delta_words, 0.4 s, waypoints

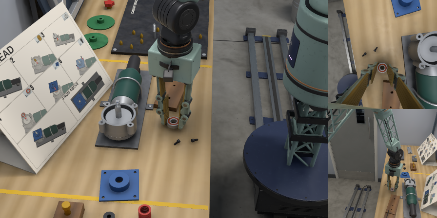R 31 858 946, 0 100 0, -93 0 37, 39. Camera 889, 0 66 75, 100 0 0

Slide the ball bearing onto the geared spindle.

R left 28 up 76 near 6 tipaway 0 close 10
